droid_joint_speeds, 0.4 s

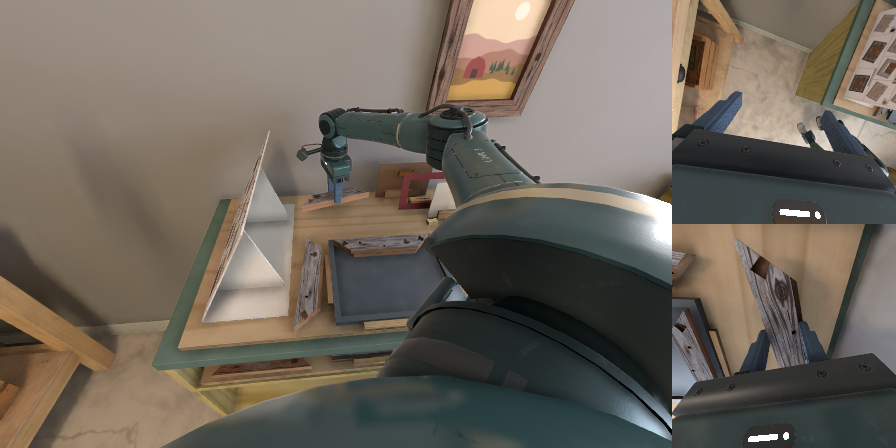R joints 85 57 -97 58 93 -79 -64, 530 -496 82, 1 0 -100, 91 -42 1, 41. L joints 112 35 -79 59 97 -99 -6, 596 253 416, 29 -19 -94, -56 -83 -1, 110. Torso joints 448. Base. Head -45 42. Camera 88 -59 522, 52 -53 -67, -71 -71 0

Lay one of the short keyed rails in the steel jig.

[0.01, 0.42, 0.02, 0.98, -0.17, 0.00, 1.74, 0.71, 0.00, 0.00, 0.00, 0.00, 0.00, 0.00, 0.00, 0.00, 0.000, 0.000, 0.000, 0.000, 0.00, 0.00]
